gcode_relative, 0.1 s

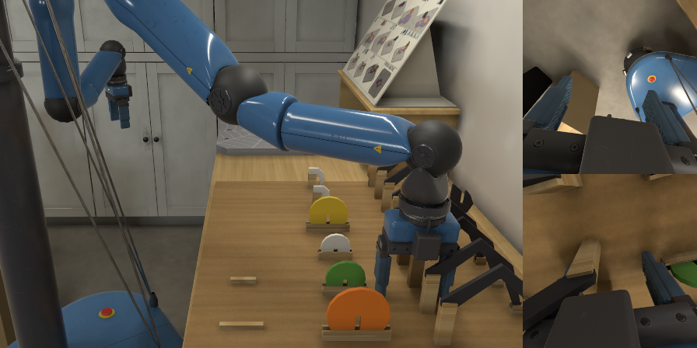R 319 -779 23, 0 0 -100, -82 57 0, 80. L 271 420 -7, 0 1 -100, 0 -100 -1, 94. Base. Camera -214 -1185 470, 50 77 -38, 84 -54 1

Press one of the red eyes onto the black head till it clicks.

T1 G91 G1 X-0.2 Y0.3 Z-0.1 A0.0 B0.0 C0.0 S47.2
